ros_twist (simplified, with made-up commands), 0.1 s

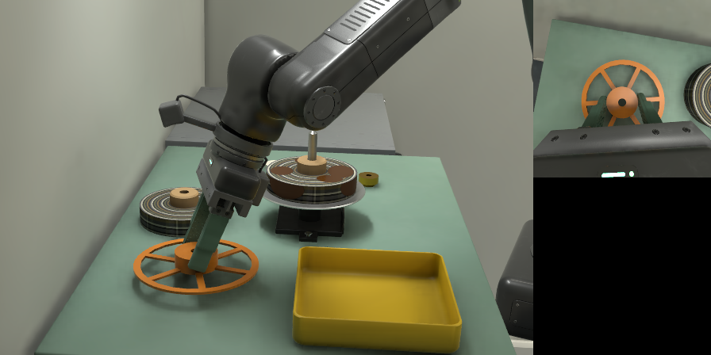R 477 425 38, 30 23 -93, 60 -80 -1, 50. Camera 45 1160 441, 40 -85 -34, -90 -43 2

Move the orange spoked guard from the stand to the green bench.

twist: {linear: {x: 0.000, y: -0.002, z: -0.057}, angular: {x: 0.00, y: 0.00, z: 0.00}}
gripper: {position: 0.046}
